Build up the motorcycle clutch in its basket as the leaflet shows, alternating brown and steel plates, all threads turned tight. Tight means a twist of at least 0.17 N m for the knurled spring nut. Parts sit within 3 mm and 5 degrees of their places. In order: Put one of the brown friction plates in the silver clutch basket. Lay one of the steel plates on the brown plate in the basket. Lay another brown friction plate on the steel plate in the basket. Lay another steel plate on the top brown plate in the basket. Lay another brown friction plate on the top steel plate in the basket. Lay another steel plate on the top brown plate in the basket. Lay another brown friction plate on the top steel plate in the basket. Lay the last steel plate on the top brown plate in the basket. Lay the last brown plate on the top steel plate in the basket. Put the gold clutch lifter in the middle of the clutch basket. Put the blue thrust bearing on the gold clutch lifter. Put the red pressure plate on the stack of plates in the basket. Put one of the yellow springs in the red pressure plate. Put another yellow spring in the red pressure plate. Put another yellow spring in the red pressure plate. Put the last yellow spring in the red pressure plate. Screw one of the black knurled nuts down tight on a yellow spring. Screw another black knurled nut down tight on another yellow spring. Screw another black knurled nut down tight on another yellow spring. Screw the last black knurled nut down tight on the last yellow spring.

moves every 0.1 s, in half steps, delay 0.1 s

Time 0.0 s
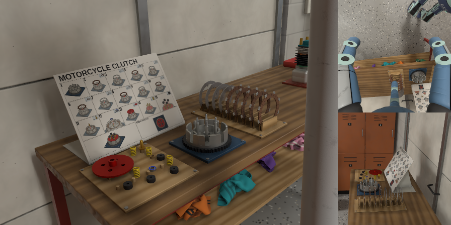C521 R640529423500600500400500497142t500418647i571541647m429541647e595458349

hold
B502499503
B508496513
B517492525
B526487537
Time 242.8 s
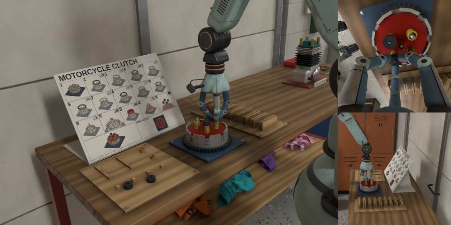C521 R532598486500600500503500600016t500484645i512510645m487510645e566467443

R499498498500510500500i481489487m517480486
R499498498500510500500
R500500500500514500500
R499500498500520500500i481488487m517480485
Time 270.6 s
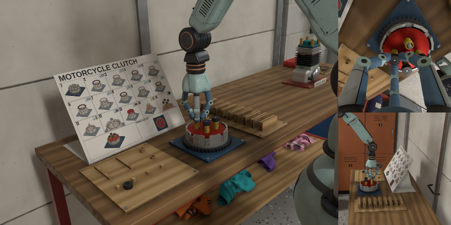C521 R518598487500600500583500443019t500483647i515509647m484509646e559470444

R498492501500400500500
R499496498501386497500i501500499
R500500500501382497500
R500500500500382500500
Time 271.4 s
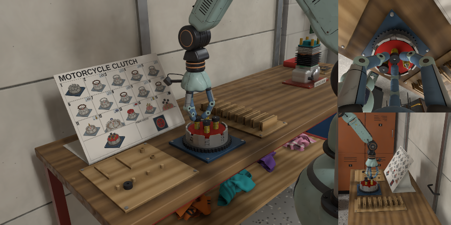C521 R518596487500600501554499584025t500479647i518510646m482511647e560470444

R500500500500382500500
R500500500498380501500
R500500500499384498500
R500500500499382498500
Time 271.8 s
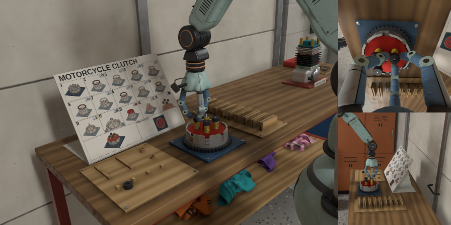C521 R517596487500600500469500595026t500479647i518511647m482511647e560470444

R500500500500382500500
R500500500500380500500
R500500500499382498500
R500500500499384498500
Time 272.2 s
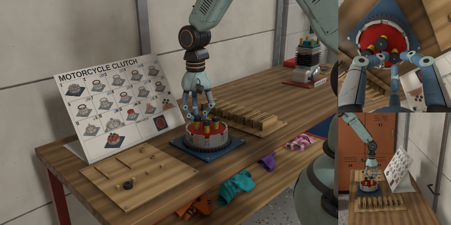C521 R517596487500600501411499545026t500479647i518511647m482511647e560470444

R500500500500382500500
R500500500500382500500
R500500500499384498500
R500500500499382498500
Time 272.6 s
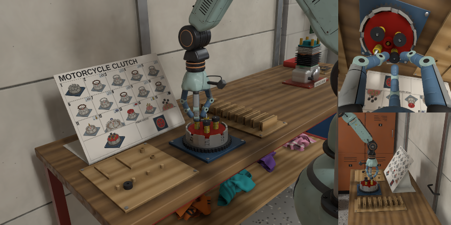C521 R517596487500600500414500449026t500479647i518511647m482511647e560470444

R500500500500382500500
R500504500500382500500
R500506500500382500500
R500506500500382500500
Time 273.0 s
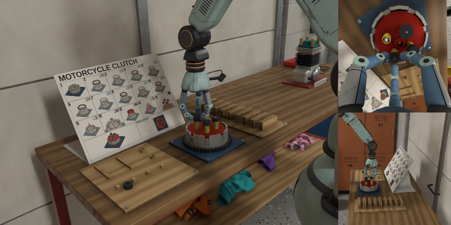C521 R517596487500600500475500403026t500479647i518511647m482511647e559470444

R500506500500392500500
R500504500500430500500
hold
R500500500500496500500
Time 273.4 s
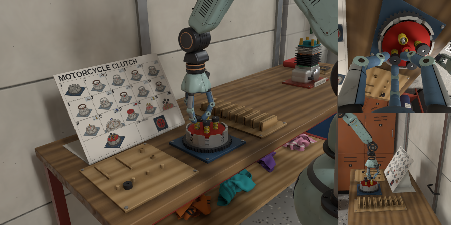C521 R517598487500600500556500417026t500479647i518511647m482511647e559471444

hold
hold
Rt500505500i496497500m504497500
hold
Rt500505500i496497500m504497500
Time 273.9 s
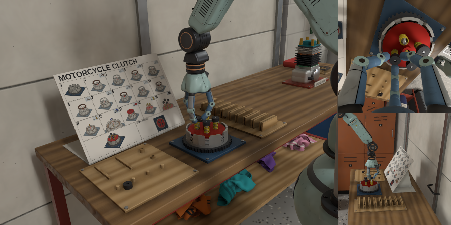C521 R517598487500600500557500418024t500480647i518510647m483510647e559471444

Rt500502499i498499499m501499499
Rt500505497i493496496m506497496
Rt500510495i488493493m511494493
R500500500500502500500t500512494i485492492m514492492
R500498500500514500500
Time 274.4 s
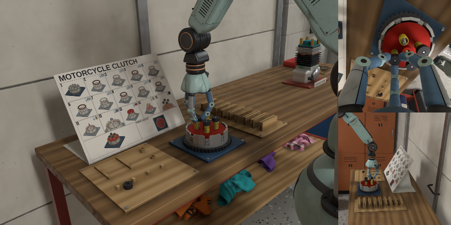C521 R517598487500600500557500418019t500482646i516509646m485508646e559471444

R500498500500532500500t500511495i486492493m513493494
R500498500500568500500t500507497i490495495m508495496
R500498500500600500500
R500498500500614500500t500508497i489495495m509494496
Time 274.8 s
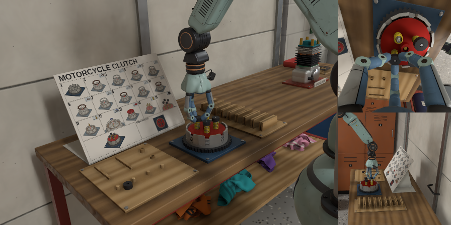C521 R517598487500600500532500405018t500483646i516508646m486509646e559471445

R500498500503618501500t500509496i488494494m510493495
R500498500503618501500t500511495i487493493m512493494
R500498500500618500500i486493493m513492493
R500500500498618501500
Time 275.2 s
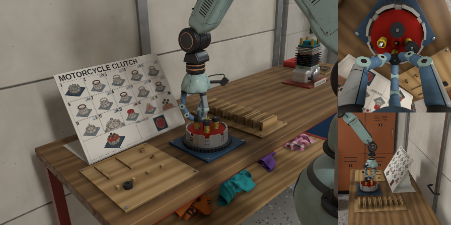C521 R518598487500600501448501415018t500483646i516508646m486508646e559471444

R499498498501620502500m512492493
R499498498501618502500
R499498498500618500500
R500498500500618500500
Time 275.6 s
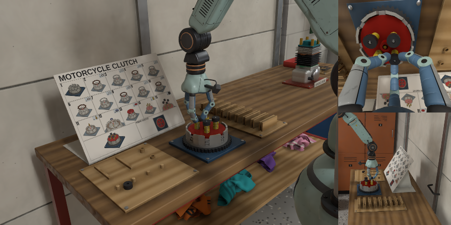C521 R518598487500600501400500499018t500483647i515508646m486508646e559471444

R500498500501620502500
R500498500501618502500
R498498501501618502500
R498498501500620500500
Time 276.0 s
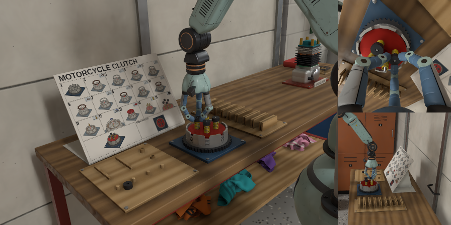C521 R518598487500600501437500577018t500483647i515508646m486508646e559471444

R498498501501618502500
R498498501501618502500
R498498501501618502500
R498498501501618502500
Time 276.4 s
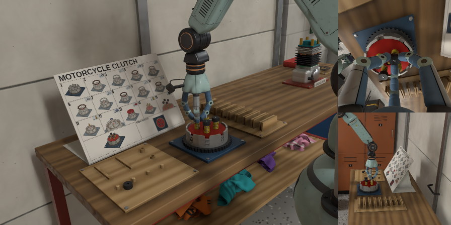C521 R518598487500600500510499600018t500483646i515508646m485508646e559471444

R500498500501618502500
R500498500500618500500
R500498500500618500500
R500498500501620502500
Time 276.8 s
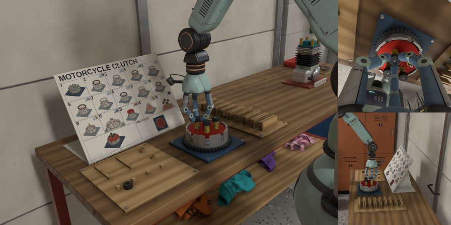C521 R518598487500600500584500555018t500483646i515508646m485508646e559471445

R500498500501620502500
R500498500500616500500t500509496i489494494m511493494
R500498500500610500500t500511495i487493493m512493493
R500498500502570499500m513492493
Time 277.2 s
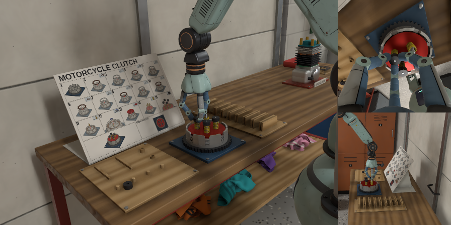C521 R518598487500600500591500459018t500483646i515508646m486508646e559471445

R500498500502526499500
R500498500500504500500
hold
hold
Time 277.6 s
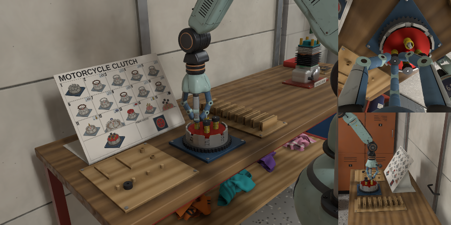C521 R518598487500600500581500441018t500483646i515508646m486508646e559471444

hold
Rt500508497i490496496m509494496
hold
R501496502
Ri490495495m509494495
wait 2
R500494500500486500500t500504499i495497498m505497498
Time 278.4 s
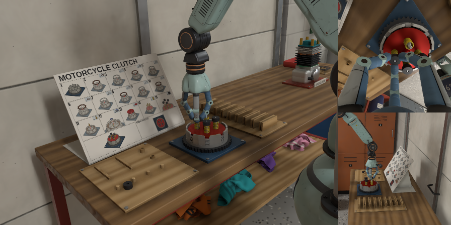C521 R518598487500600500581500441018t500483647i515509647m485509647e559471444

R500492500500464500500t500500499i500500501m500500501
R500490500500428500500t500498500i502501500m498501500
R502490499500398500500t500496499i503501499m498502499
R502496499499386498500t500497500i503501499
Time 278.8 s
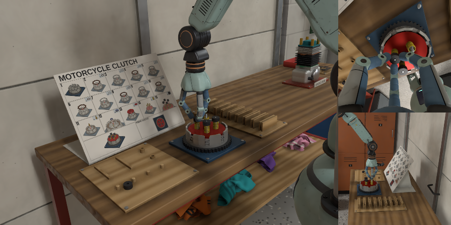C521 R517596487500600500597500478022t500482647i516510647m483509648e559470444

R500500500499384498500t500498500i502501500
R498500501500382500500
R500500500500382500500
R502500499499382498500
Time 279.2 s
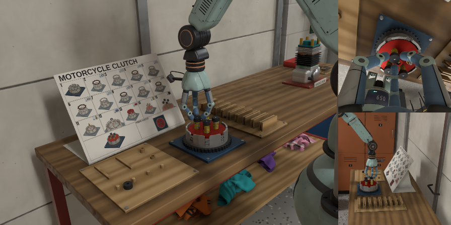C521 R517596487500600501579500561026t500479647i519511647m482510647e560470444

R500500500499382498500
R500500500500380500500
R500500500500382500500
R500500500499382498500
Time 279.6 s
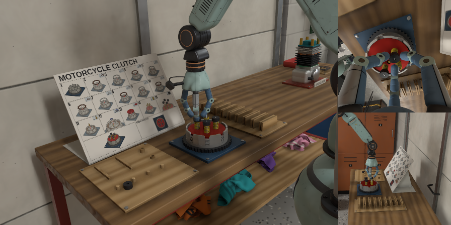C521 R518596487500600501502499600026t500479647i519511647m482510647e560470444

R500500500499382498500
R500500500499380498500
R500500500499380498500
R500500500500382500500
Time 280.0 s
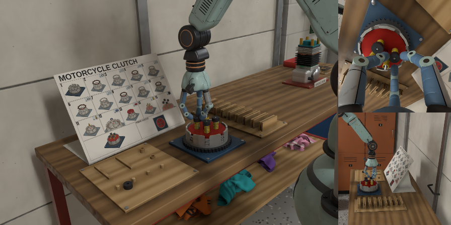C521 R518596487500600501423500564026t500479647i519511647m482510647e560470444

R500500500498382501500
R500500500499382498500
R500500500499382498500
R500500500500382500500
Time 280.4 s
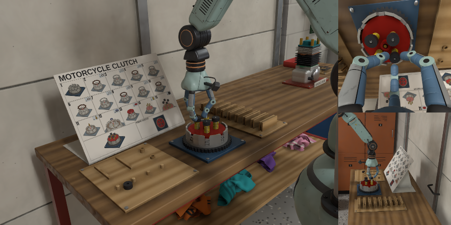C521 R518596487500600500402500480026t500479647i519511647m482510647e560470444

R500500500500382500500
R500500500500384500500
R500500500499382498500
R500504500501382497500
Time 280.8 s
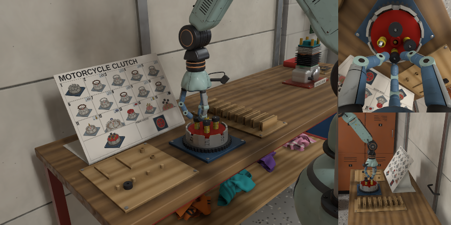C521 R518596487500600500454500411026t500479647i519511647m482510647e560470444

R500506500500382500500
R500506500500380500500
R500506500500390500500
R500504500500434500500
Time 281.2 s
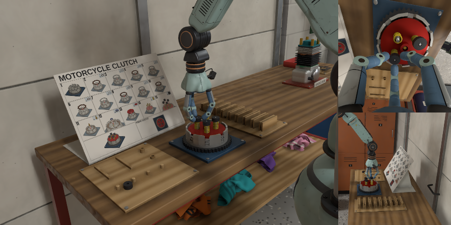C521 R518597487500600500531500405026t500479647i519511647m482510647e559470444

R500502500500476500500
hold
hold
hold
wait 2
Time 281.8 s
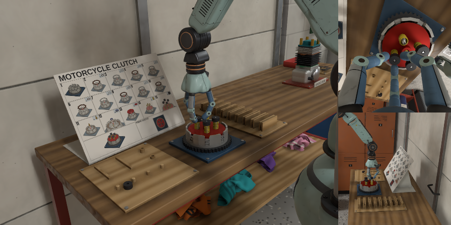C521 R518598487500600500557500418026t500479647i519511647m482510647e559471444

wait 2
Rt500505500i495497500m504498500
R498500501
Rt500505500i495497500m504498500
Rt500501499i497498498m502499499
R500502500t500508496i488493493m511494494
Rt500515492i479488487m520488488
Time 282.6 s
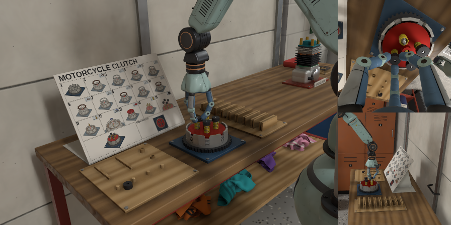C521 R518598487500600500557500418020t500482647i516510647m484509647e559471444

Rt500520489i474485482m525485483
Ri475485483
R498498501500506500500m523486484
R498498501500520500500i476485484
R498500501500548500500
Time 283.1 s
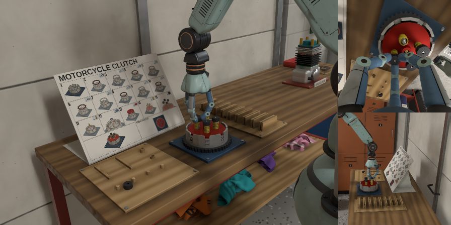C521 R518598487500600500557500418017t500484646i514509646m486509646e559471444

R498500501500584500500
R498498501501604502500
R500498500501614502500
R500500500500614500500m521484485
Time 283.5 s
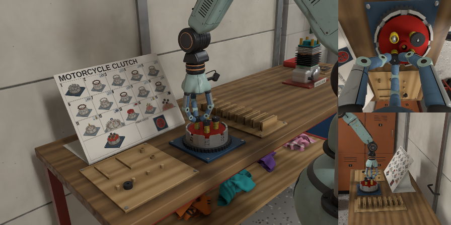C521 R518598487500600500503500400017t500484646i515509646m487509646e559471445

R498500501500614500500
R498500501500612500500
R500498500501612502500
R500500500501612502500
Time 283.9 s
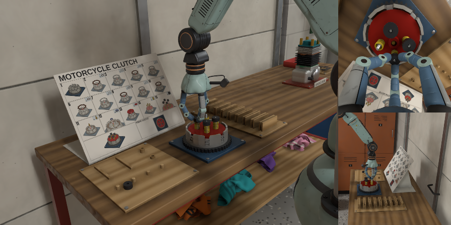C521 R518598487500600500426500432017t500484646i515508646m486509646e559471445

R498500501500614500500
R498498501500614500500
R500500500501614502500
R500500500501604502500
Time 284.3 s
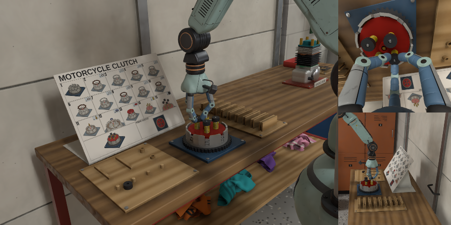C521 R518598487500600500400500501017t500483646i514508646m486508646e559471445

R500498500500592500500
R498500501500582500500
R498500501500580500500
R498498501501578502500
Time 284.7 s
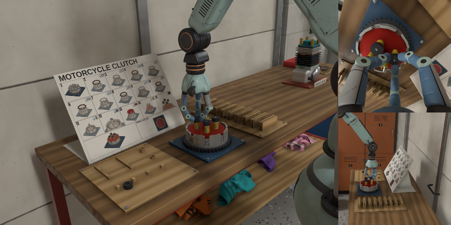C521 R518598487500600500432500574017t500483646i515507646m486509646e559471445

R498500501501578502500i475488484m520483485
R497500499500568500500
R498500501500480500500i474490484m519481485
R498500501
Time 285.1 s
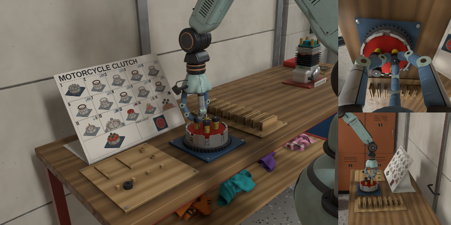C521 R518598487500600500481500598017t500483646i516505646m487510646e559471445

hold
hold
hold
R500500500500510500500
